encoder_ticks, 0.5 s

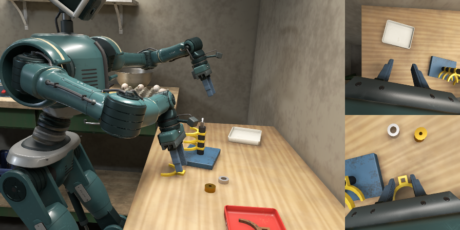R joints 80 25 -96 113 -121 87 98, 426 -56 31, 32 -4 -95, -14 -99 0, 42. L joints 74 71 -59 112 -102 85 31, 487 340 194, 43 -6 -90, -12 -99 0, 48. Torso joints 391. Base. Camera 539 -948 441, -16 95 -27, 98 17 4
2954,2338,957,3335,666,3034,3165,42,2894,2860,1377,3320,891,3014,2399,48,391,0,0,2048

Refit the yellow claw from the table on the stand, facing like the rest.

2937,2336,944,3326,642,3019,3168,42,2894,2861,1377,3320,891,3014,2399,48,391,0,0,2048
